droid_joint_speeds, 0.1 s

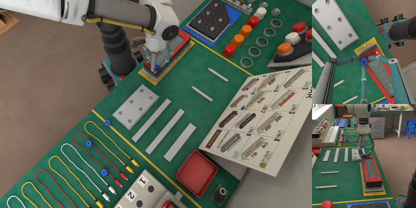R joints 130 10 -124 110 -64 57 124, 399 62 863, 0 0 -100, -74 68 0, 31, tips 0 -22 199, 19 11 200, -19 11 200. Torso joints 255. Base. Camera 757 -139 1483, -31 17 -93, 50 87 -1

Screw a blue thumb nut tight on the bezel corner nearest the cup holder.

[-0.17, 0.06, 0.20, -0.01, -0.19, 0.21, -1.40, 0.88, 0.000, 0.000, 0.000, 0.000, 0.000, 0.000, 0.000, 0.000, 0.000, 0.000, 0.000, 0.000, 0.00]
